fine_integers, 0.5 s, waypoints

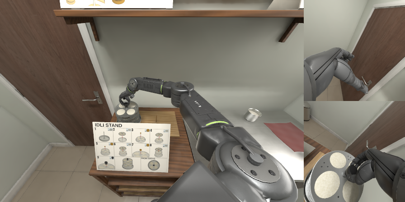R 678 -208 1116, 0 0 -100, 72 69 0, 24, tips 13 19 104, 19 56 106, 4 57 105, -9 36 47, -18 35 43. L 497 148 1523, 73 -56 -39, -62 -78 -3, 81, tips 13 10 103, 18 -89 104, 3 -89 105, -11 -90 102, -24 -88 86. Base. Head -35 40. Camera 124 -49 1605, 62 -44 -65, -58 -82 0
67804,-20847,111573,-12335,-28880,3,2449,1301,1927,10423,1930,5620,10588,437,5652,10494,-893,3581,4691,-1847,3511,4262,49717,14820,152309,22311,-8102,14885,8060,1262,1029,10332,1775,-8898,10427,334,-8948,10526,-1057,-9014,10208,-2367,-8787,8574,0,0,0,-6155,7009

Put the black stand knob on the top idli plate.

67842,-20813,110991,-12347,-28887,1,1032,1499,4220,9672,1762,4187,10159,443,4699,10126,-911,3601,4664,-1794,3430,4327,49719,14885,152302,22306,-8102,14903,8060,1262,1028,10332,1776,-8898,10428,334,-8947,10526,-1057,-9014,10208,-2367,-8787,8575,-2,-6,4,-6148,7009
